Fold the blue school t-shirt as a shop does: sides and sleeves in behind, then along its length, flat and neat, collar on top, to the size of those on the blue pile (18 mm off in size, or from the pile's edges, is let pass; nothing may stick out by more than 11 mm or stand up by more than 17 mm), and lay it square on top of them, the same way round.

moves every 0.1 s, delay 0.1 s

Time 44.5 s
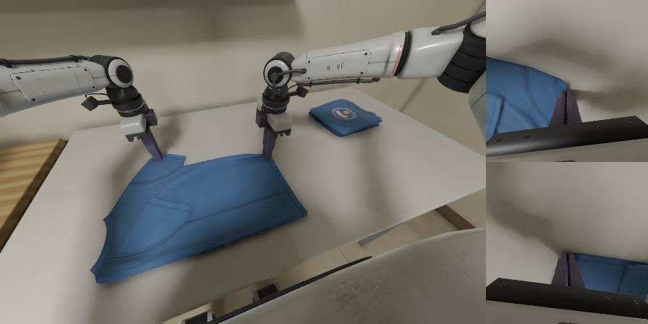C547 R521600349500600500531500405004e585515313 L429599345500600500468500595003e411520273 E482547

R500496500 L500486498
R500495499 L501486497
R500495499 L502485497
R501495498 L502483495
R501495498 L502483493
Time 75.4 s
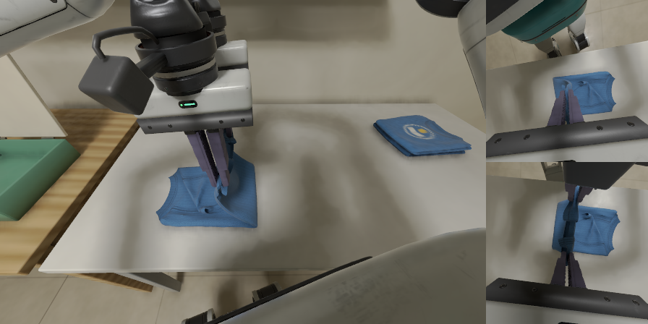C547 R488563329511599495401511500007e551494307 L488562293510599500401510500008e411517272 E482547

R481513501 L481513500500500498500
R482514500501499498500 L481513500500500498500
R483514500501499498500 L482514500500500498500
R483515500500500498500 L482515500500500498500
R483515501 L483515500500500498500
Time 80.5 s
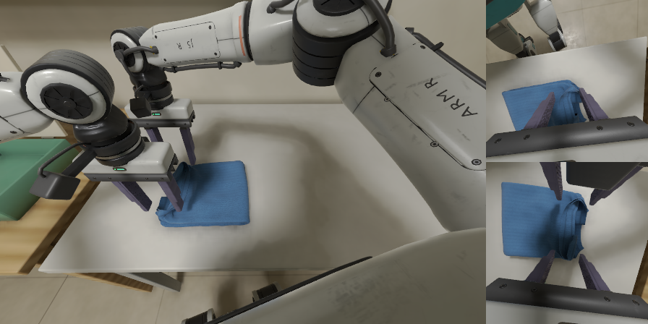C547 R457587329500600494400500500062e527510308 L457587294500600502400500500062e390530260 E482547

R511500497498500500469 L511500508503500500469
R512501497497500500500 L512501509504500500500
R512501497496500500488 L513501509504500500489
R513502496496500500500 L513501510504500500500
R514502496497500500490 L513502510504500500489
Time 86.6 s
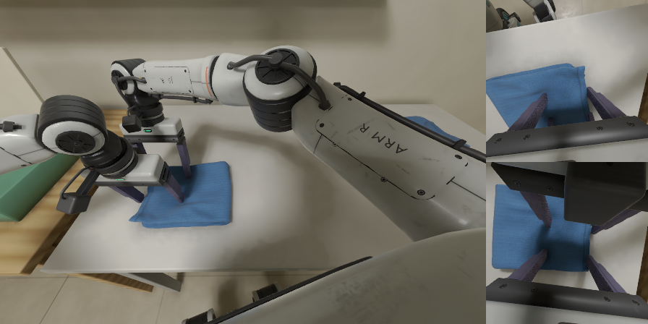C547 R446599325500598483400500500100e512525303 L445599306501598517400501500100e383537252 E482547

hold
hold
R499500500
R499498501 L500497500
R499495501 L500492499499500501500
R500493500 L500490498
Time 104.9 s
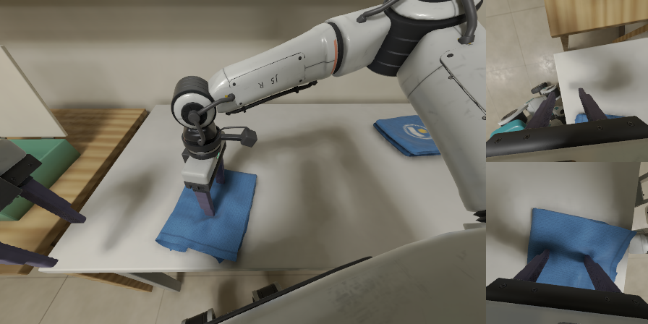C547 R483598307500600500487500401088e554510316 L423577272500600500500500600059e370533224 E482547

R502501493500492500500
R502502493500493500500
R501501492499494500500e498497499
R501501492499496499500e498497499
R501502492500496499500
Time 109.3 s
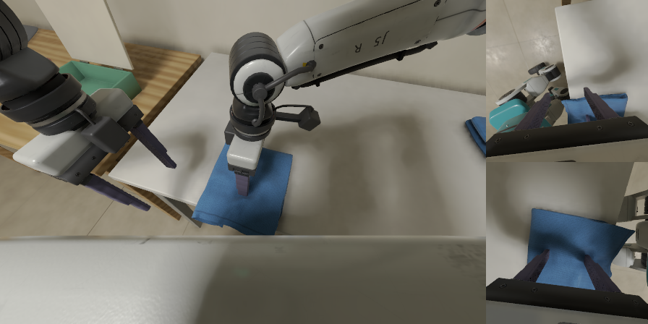C558 R504595297500600500473500404088e576504297 L458578283520598494531500595085e375532267 E500558

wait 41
R499501498
R499501497
R499501497
R499500497
R499494498
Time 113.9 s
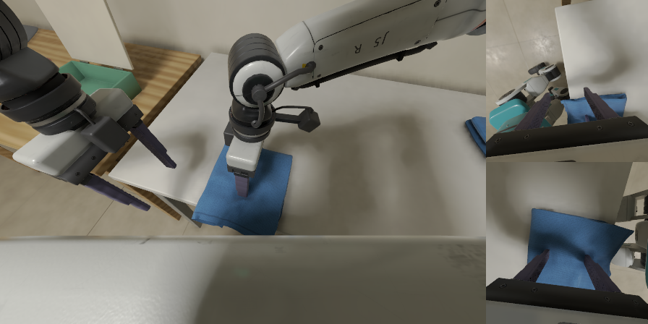C558 R504595296500600500473500404088e576504297 L458578283520598494531500595085e375532267 E500558

R500488499
R502483500
R504480500500499500495
R509479499
R515479498499500499490
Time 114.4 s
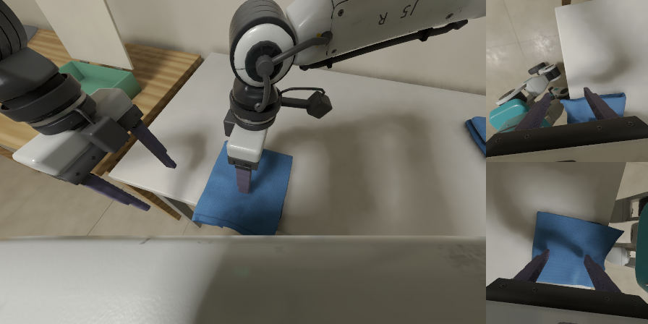C558 R506585296500600500474500404088e580500295 L458578283520598494531500595085e375532267 E500558

R519480498
R521484497500500500496
R522486497e523493487
R523487497
R524489497
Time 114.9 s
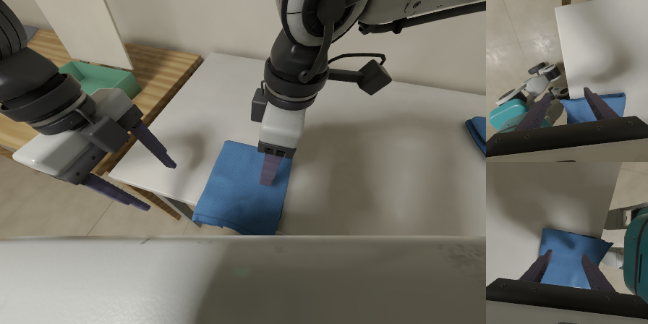C558 R518576294499600500474500404075e592497288 L458578283520598494531500595085e375532267 E500558

R525491497500500499496
R524493498
R523495498
R520497498
R517498498
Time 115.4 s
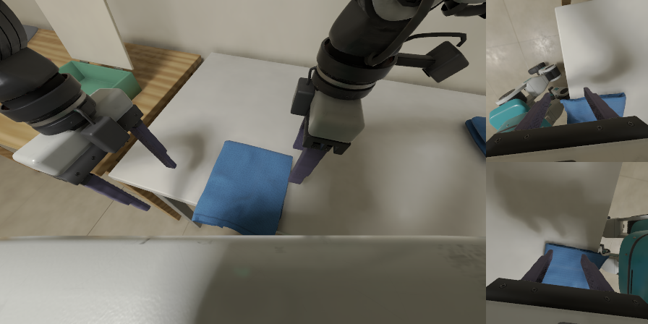C558 R531572293500600501474500404071e605499281 L458578283520598493531500595085e375532267 E500558

R510499499
hold
hold
hold
hold
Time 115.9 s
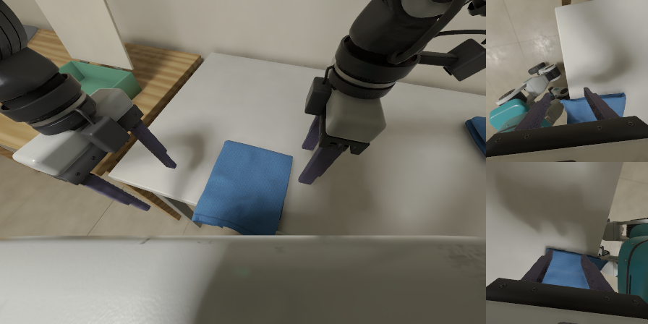C558 R533572293500600500474500404071e607499280 L458578283520598494531500595085e375532267 E500558

B494500500
B483500500
B471500500
L500499498 B460500500
B451500500
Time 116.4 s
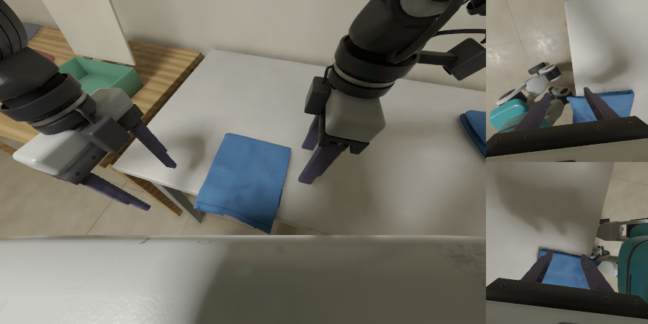C558 R533572293500600500474500404071e607499280 L458578283520598493531500595085e375532267 E500558

B444500500
B440500500
B438500500
B438500500
B440500501
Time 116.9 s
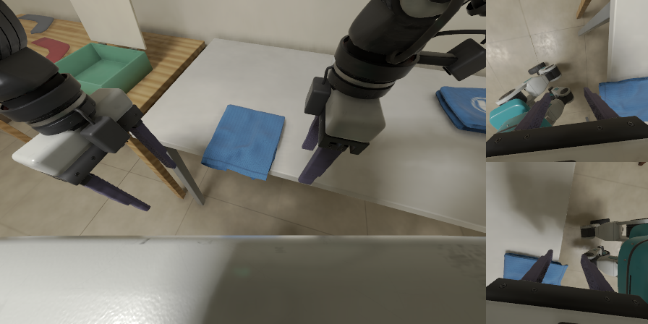C558 R533572293500600500474500404071e607499280 L458578283520598494531500595085e375532267 E500558

B445500501
B451500500
B460500500
B470500500
B482500500
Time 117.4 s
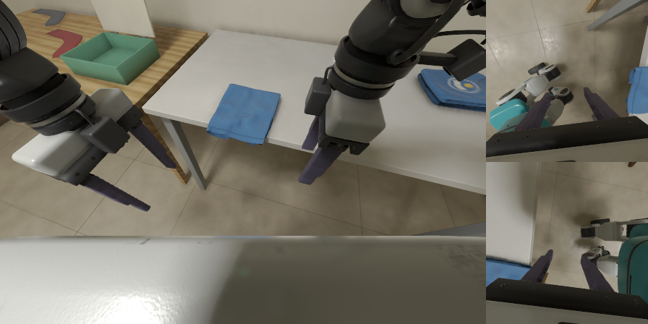C558 R533572293500600501474501404071e607499280 L458578283520598494531500595085e375532267 E500558

B493500500
hold
hold
hold
hold
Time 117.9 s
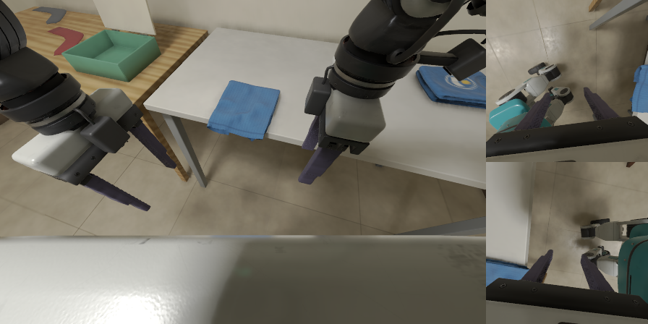C558 R533572293500600500474500404071e607499280 L458578283520598494531500595085e375532267 E500558

L500506509503498500500
L500512519506496501500
L501514523507495502500
L501514524508494502500
L500515526509494501500
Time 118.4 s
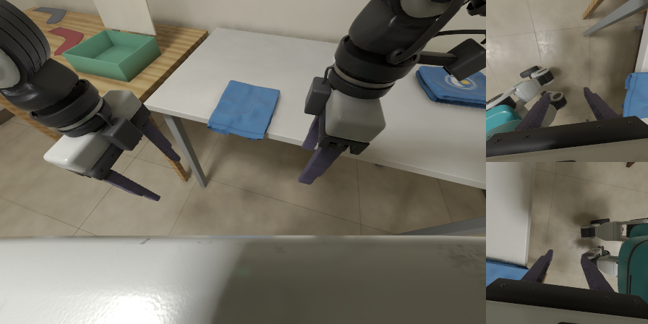C558 R533572293500600500474500404071e607499280 L458583291518598503525493597085e376534268 E500558

L500516527510494501497
L501516527511493502497
L501516527511493502500
L500515527512494502500
L499515528513494502500
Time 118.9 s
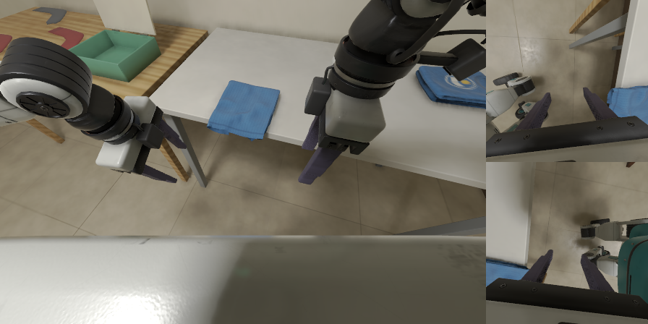C558 R533572293500600500474500404071e607499280 L458592306513596524513475596082e377538271 E500558

L499515527513494502500
L499514527514494502500
L500512526514494501500e504509504
L500511524514495501500e505509504
L499510523515496502500
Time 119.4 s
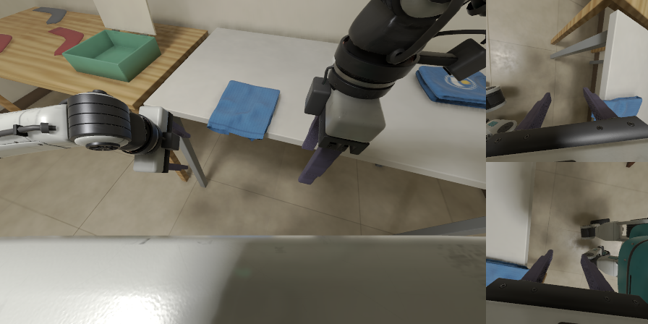C558 R533572293500600500474500404071e607499280 L458600321506587548504451587082e380544273 E500558

L499509522515496501497
L500507520516496501500
L500506518516497501500
L501504516515498501500
L501503515515498501500
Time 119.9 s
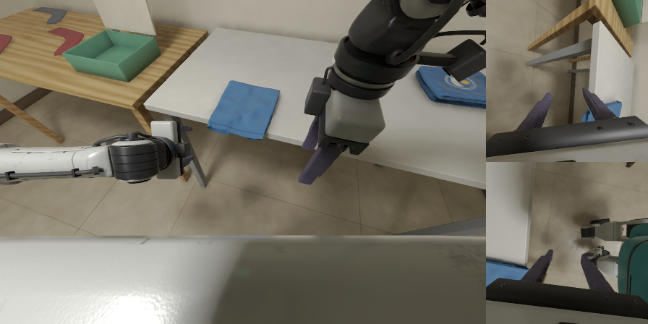C558 R533572293500600500474500404071e607499280 L457605332500570572500428570079e383552275 E500558

L502502512515499500500
L503500509515500500500
L504498507515500500500
L505498505514500500497
L505497502513501500500e507511500
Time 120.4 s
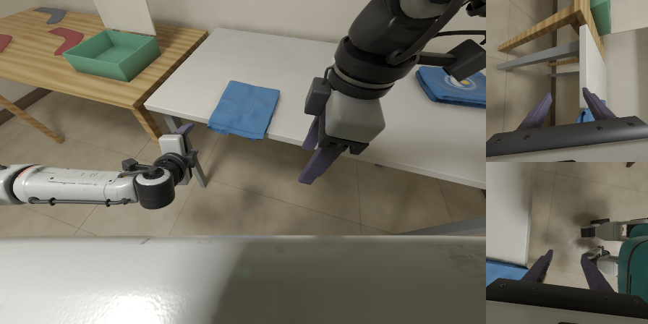C558 R533572293500600500474500404071e607499280 L459605338498547588500412547079e386560274 E500558

L505496500513501500500e505509501
L506494499513502500500
L507494496512502500500
L508494494511502500500
L508493493511502500500
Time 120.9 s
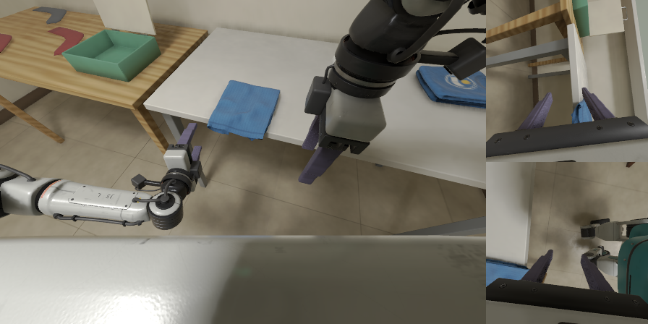C558 R533572293500600500474500404071e607499280 L463602337501524597501403524076e389566274 E500558

L507493492510502500500
L508493491509502500500
L508493490508502500500
L507494491506502500500
L504496494504501500500
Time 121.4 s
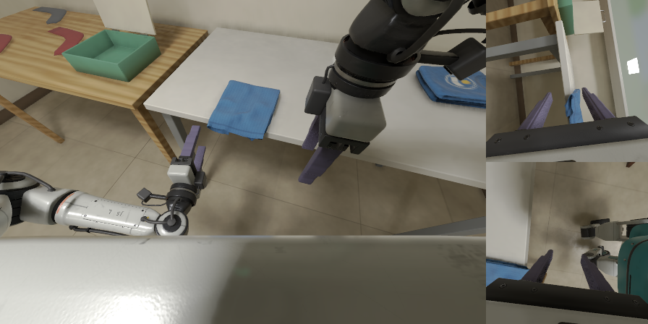C558 R533572293500600500474500404071e607499280 L467598332505506600501400506076e392572273 E500558

hold
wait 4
L500500501
hold
hold
hold
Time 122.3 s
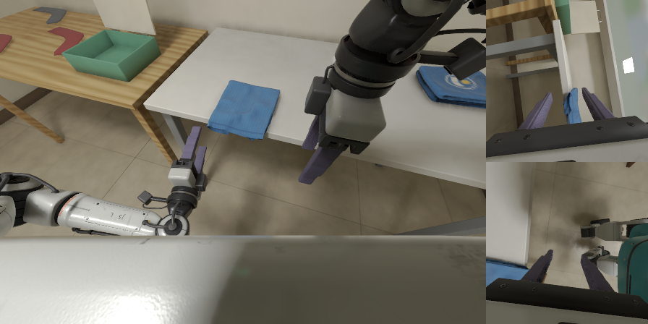C558 R533572293500600500474500404071e607499280 L468598331505505600501400505076e393572273 E500558

R500499500
R500497500e500496500 L500501500e501496502
R500493500e500492500 Le502493501
R500490500e500490500 Le502493499
R500488500e500488500 Le503492498
R500485500e500485500 Le503490498
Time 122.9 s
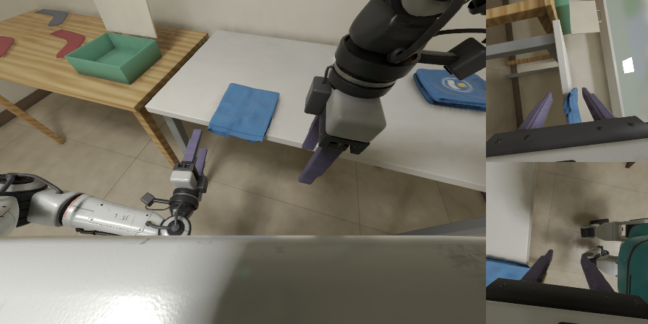C558 R533572293500600500474500404071e607499280 L468602331505504600501400504076e394574273 E500558

R500483500e500482500 L500501500e504489498
R500481500e500481500 Le505488498
R500480500e500480500 Le505487498
R500481500e500480500 Le505487498
R500482500e500481500 Le505488498
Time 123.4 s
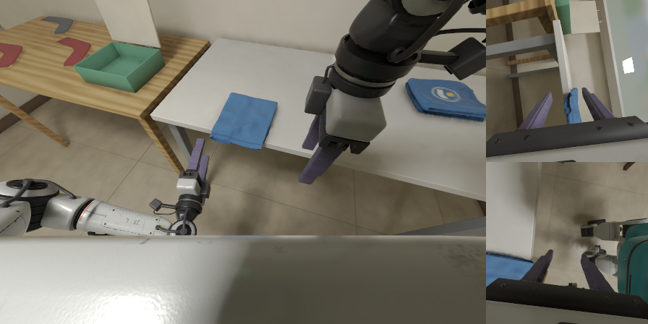C558 R533572293500600500474500404071e607499280 L468613331505504600501400504076e397578272 E500558

R500482500e500482500 Le505489498
R500483500e500483500 Le504489498
R500486500e500486500 L500500500e504490498
R500489500e500489500 Le503492498
R500492500e500492500 L500499500
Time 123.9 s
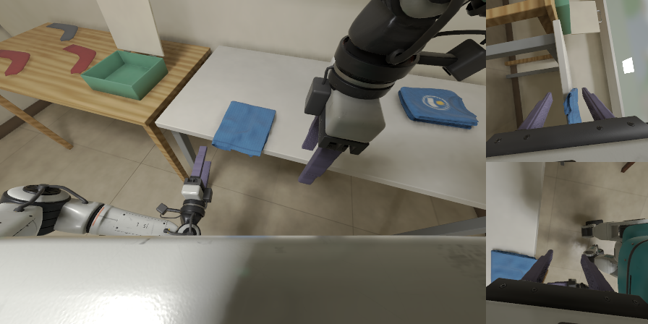C558 R533572293500600500474500404071e607499280 L468622331505505600501400504076e399581270 E500558

R500495500e500495500
hold
R500499500
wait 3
R499500500
R496503499499500502500
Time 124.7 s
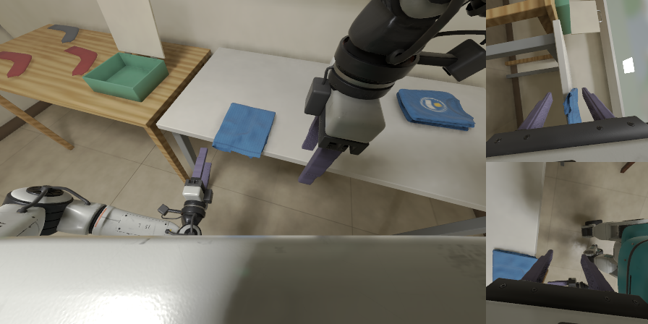C558 R533572293500600500474500404071e607499280 L468623331505505600501400505076e400582270 E500558

R490506497497501505500
R485509494496502508500
R479511492495503511500
R473513490493504514500
R468513489491505517500e507518503
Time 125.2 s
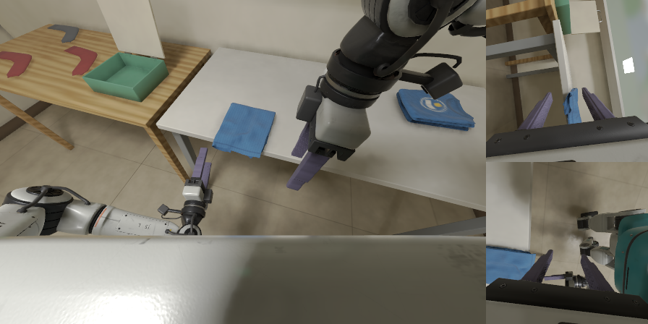C558 R525577290486599493471489405071e609506282 L468623331505505600501400505076e400582270 E500558

R464511487490507519500
R461509487489509521500
R459506488488510523500
R458501490487512524500
R459496494485515525500e512530496
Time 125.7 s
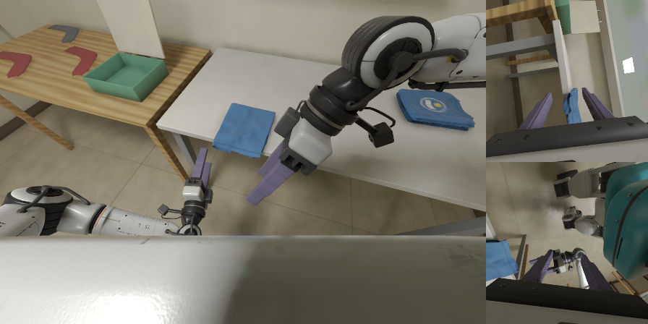C558 R504582283448583479467458416071e613520284 L468623331505505600501400505076e400582270 E500558

R462492499484518525500
R466490505484520525500 L500500500
R472489512484522525500
R480488519484524524500
R488490525483526522500
